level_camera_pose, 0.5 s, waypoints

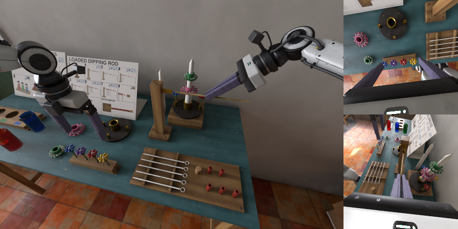R 135 296 417, -69 71 16, 22 0 97, 4. L -303 383 318, 0 100 0, 98 0 -22, 128. Base. Camera 553, 0 68 73, 100 0 0
R534574354431571516522500597004 L424596330500600500598500478128 B500500500

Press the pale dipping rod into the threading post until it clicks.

R530574355431571516522500597000
